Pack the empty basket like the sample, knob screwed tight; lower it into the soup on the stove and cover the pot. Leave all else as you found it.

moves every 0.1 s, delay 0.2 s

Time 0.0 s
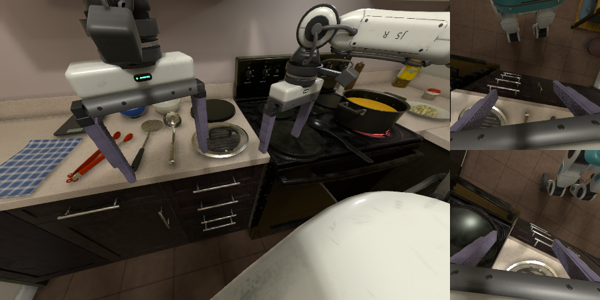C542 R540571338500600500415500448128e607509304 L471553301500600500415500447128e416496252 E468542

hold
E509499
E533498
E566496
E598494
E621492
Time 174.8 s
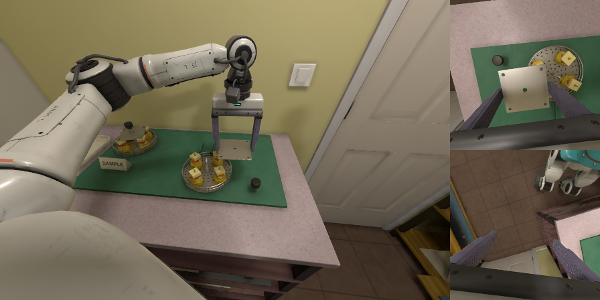C539 R604544259500600500415500553128e611496190 L507577348500600500400500506103e431523331 E532539

B500500535
R500500499 L501500499 B500500519
L502500499
R501500498
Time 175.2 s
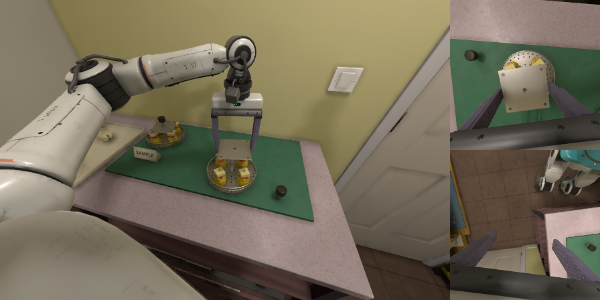C539 R604544259500600500415500553128e611496187 L507577348500600500400500506103e434523333 E532539

L501499500
hold
hold
hold
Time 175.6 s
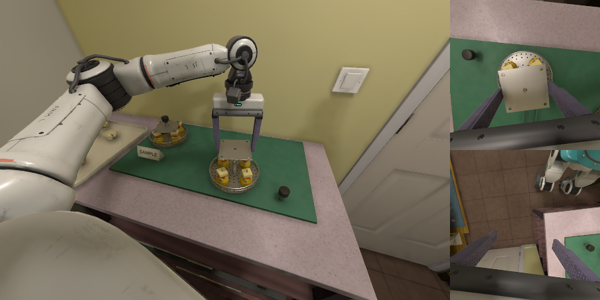C539 R604544259500600500415500553128e610496187 L507577348500600500400500506103e435523333 E532539

hold
L500518500
L500533501
L500528501
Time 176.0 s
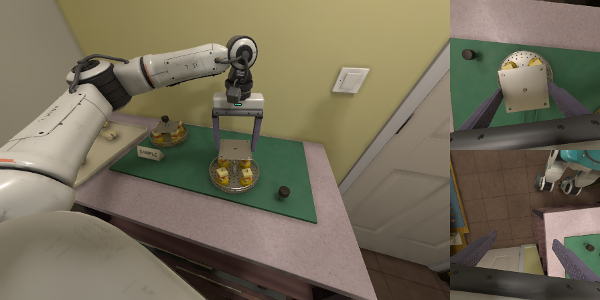C539 R604544259500600500415500553128e610496187 L507580348500600500400500506103e434524333 E532539

L500514500
hold
L500501500
L500500500
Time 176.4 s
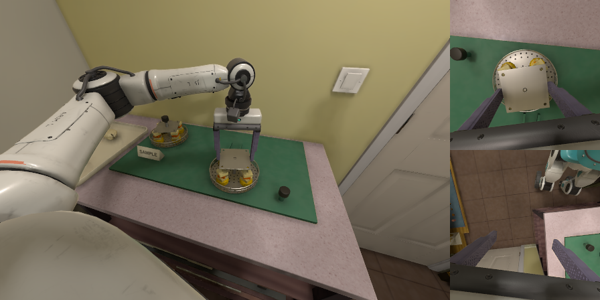C539 R604544259500600500415500553128e611496187 L507588348500600500400500506103e434528334 E532539

hold
L500500500
L500504500
L500508500
L500510500
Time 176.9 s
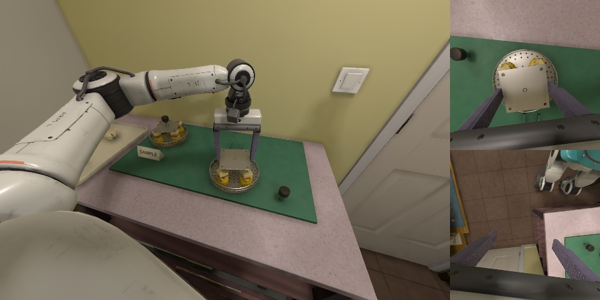C539 R604544259500600500415500553128e611496187 L507589348500600500400500506103e434528334 E532539

L500509500
L500505500
hold
hold
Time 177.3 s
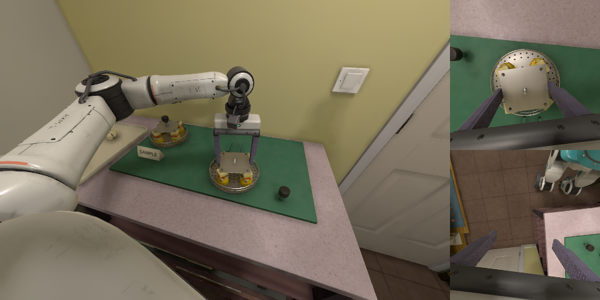C539 R604544259500600500415500553128e611496187 L507592348500600500400500506103e434530334 E532539

L500501500500500500510
L500501500500500500508
hold
L500501500
L501495499
L503486498500499500500
